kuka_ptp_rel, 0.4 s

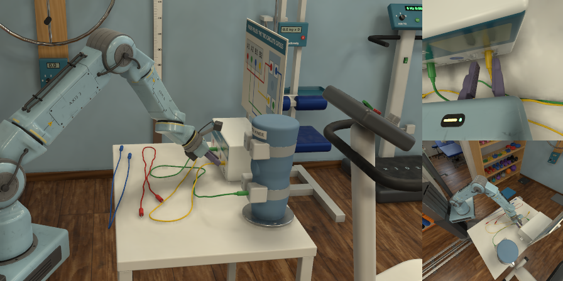R joints 30 48 5 97 -111 35 -60, 612 -371 55, 33 -67 -67, -90 -44 -1, 24. Torso joints 527. Base. Camera -817 -719 673, 91 23 -35, 26 -96 4

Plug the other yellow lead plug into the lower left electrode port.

PTP_REL {A1 -1.00, A2 -3.94, A3 0.87, A4 3.33, A5 -1.49, A6 -2.09, A7 -0.40}
GRIP(31.8)
